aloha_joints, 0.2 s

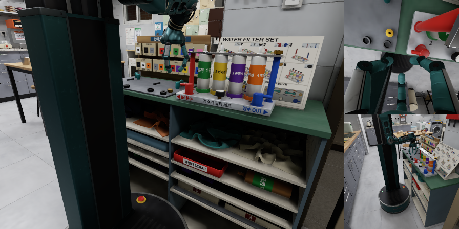R joints -92 0 99 36 -82 114, 6 325 892, 0 1 -100, 93 -38 0, 44, tips 0 -30 152, 26 15 153, -26 15 153. Torso joints 825. Base. Camera 430 -356 983, -49 80 -35, 85 53 2
[-1.598, -0.004, 1.724, 0.635, -1.425, 1.983, 0.30, 0.000, -0.030, 0.152, 0.026, 0.015, 0.153, -0.026, 0.015, 0.153, 0.825, 0.000, 0.000, 0.000]

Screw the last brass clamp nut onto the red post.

[-1.670, 0.152, 1.381, 0.692, -1.386, 1.720, 0.30, 0.000, -0.031, 0.152, 0.027, 0.015, 0.153, -0.027, 0.015, 0.153, 0.825, 0.000, 0.000, 0.000]
